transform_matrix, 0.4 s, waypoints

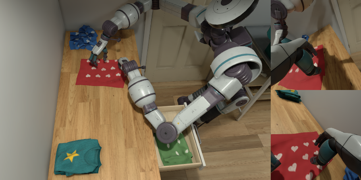R 788 -250 889, 0 0 -100, 83 56 0, 56, tips 21 20 153, 30 96 154, 6 96 154. L 621 -172 860, 6 -20 -98, -26 94 -21, 56, tips 21 -19 153, 30 -96 155, 6 -97 154. Base. Camera 719 898 2019, -11 -60 -79, -99 11 5
right matrix: -0.561 0.828 -0.003 0.788 0.828 0.561 0.000 -0.250 0.002 -0.003 -1.000 0.889; gripper: 0.056; thumb: 0.021 0.020 0.153; index: 0.030 0.096 0.154; middle: 0.006 0.096 0.154
left matrix: -0.963 -0.261 0.060 0.621 -0.268 0.943 -0.199 -0.172 -0.004 -0.208 -0.978 0.860; gripper: 0.056; thumb: 0.021 -0.019 0.153; index: 0.030 -0.096 0.155; middle: 0.006 -0.097 0.154
base: 0.000 0.000 0.000

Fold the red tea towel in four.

right matrix: -0.199 0.980 -0.002 0.772 0.980 0.199 -0.001 -0.304 0.000 -0.003 -1.000 0.890; thumb: 0.022 0.020 0.153
left matrix: -0.963 -0.262 0.062 0.635 -0.269 0.943 -0.198 -0.173 -0.006 -0.208 -0.978 0.828
